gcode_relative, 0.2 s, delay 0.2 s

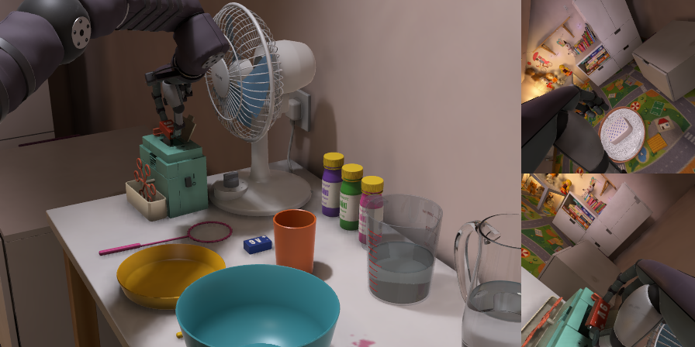R 610 -742 891, 24 -6 -97, 97 8 23, 27, tips 15 10 140, 16 65 140, 7 38 65, -9 36 58, -23 35 52. L 593 -53 1063, 0 0 -100, -100 0 0, 114, tips 15 24 137, 21 -109 141, 4 -109 141, -13 -110 136, -28 -111 118. Camera -800 -230 1421, 82 -41 -40, -45 -89 -2

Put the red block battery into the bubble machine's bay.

T1 G91 G1 X0.7 Y-1.1 Z-6.6 A-0.4 B-0.2 C-0.5 S11.8
